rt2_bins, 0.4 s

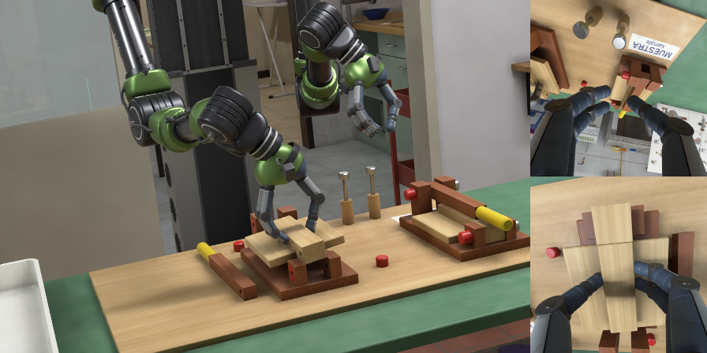R 625 -45 99, 13 9 -99, 0 -100 -9, 34, tips 0 -26 144, 12 25 146, -12 25 146. L 434 216 207, 48 0 -88, -14 99 -8, 21, tips 0 20 145, 12 -18 146, -12 -18 146. Base. Camera 2006 -486 586, -93 27 -26, 30 95 -12

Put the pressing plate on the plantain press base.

0 128 131 121 112 127 128 216 128 128 128 128 128 128 128 128 128 128 128 128 128 128 128 214 128 128 128 128 128 128 128 128 128 128 128 128
